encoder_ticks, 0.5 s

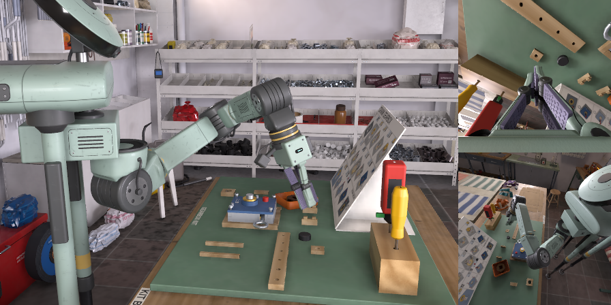R joints -42 107 62 120 80 95 87, 638 -167 137, 34 -12 -93, -16 97 -18, 0. Torso joints 602. Base. Camera 269 -1188 502, 18 96 -23, 98 -18 -1
1571,3263,2752,3410,2957,3131,3034,0,602,0,0,2048

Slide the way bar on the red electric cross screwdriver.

1637,3247,2798,3439,3142,3060,3298,0,601,0,0,2048
